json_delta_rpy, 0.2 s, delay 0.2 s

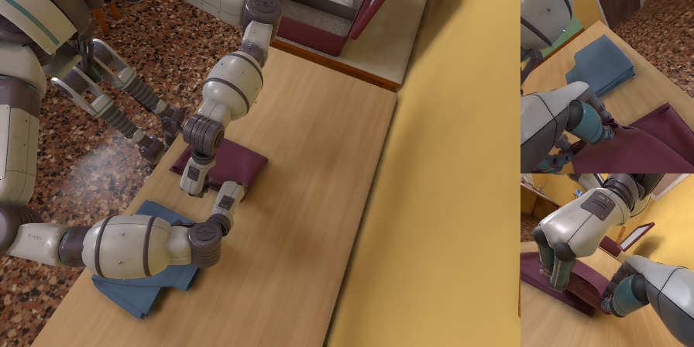R 689 -271 883, 0 37 -93, 1 93 37, 0, tips 20 49 154, 26 70 155, 5 66 155. L 570 -272 883, 0 30 -95, 0 95 30, 0, tips 20 -45 154, 31 -64 155, 4 -63 155. Base. Camera 840 -507 1699, -12 39 -91, 91 41 5

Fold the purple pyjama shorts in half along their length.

{"right": {"position": {"x": -0.1, "y": -4.1, "z": -4.2}}, "left": {"position": {"x": 0.1, "y": -3.9, "z": -4.3}, "rotation": {"roll": 0.2, "pitch": 0.0, "yaw": 0.1}}}
